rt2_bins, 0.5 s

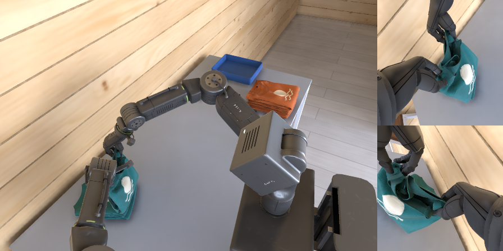R 615 -154 217, -3 0 -100, 93 38 -3, 4, tips 13 28 105, 18 44 106, 7 45 106, -10 38 102, -24 40 92. L 575 -36 216, -5 -2 -100, -86 51 3, 1, tips 18 -35 103, 20 -50 105, 3 -46 105, -10 -41 100, -24 -73 92. Base. Camera 107 375 981, 27 -68 -68, -94 -33 -5

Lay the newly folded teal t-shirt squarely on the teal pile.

0 151 135 116 126 132 126 255 128 128 128 128 128 128 128 128 128 128 128 128 128 128 128 152 136 116 126 135 126 255 128 128 128 128 128 128 128 128 128 128 128 128 128 128 128 128 128 128
